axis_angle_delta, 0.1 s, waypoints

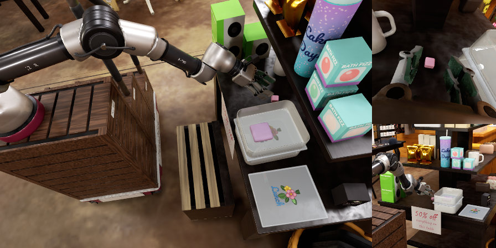R 222 844 79, 32 75 -58, 92 -40 -1, 56. Camera 755 559 794, -52 -6 -85, 12 98 -14

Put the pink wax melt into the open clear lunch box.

position: 0.5 1.6 -1.0; rotation: -0.94 0.05 -0.34 0.2
